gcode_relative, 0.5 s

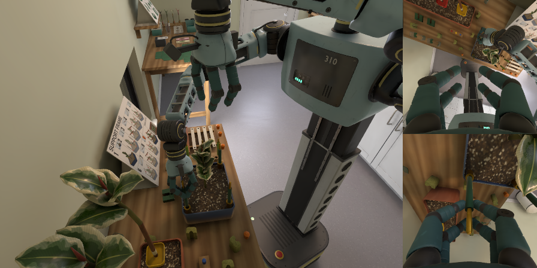R 566 -31 219, 6 34 -94, -99 17 0, 7, tips 18 -13 130, 19 11 131, -19 5 128, -19 -6 128. L 484 40 595, 0 0 -100, 0 -100 0, 30, tips 19 23 131, 19 -23 131, -19 -23 131, -19 23 131. Base. Camera 676 389 834, -31 -69 -65, -89 45 -6

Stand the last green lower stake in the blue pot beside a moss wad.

T1 G91 G1 X-0.3 Y1.8 Z-6.6 A0.0 B0.0 C0.0 S0.0
T2 G91 G1 X0.0 Y0.0 Z0.0 A0.0 B0.0 C0.0 S29.9
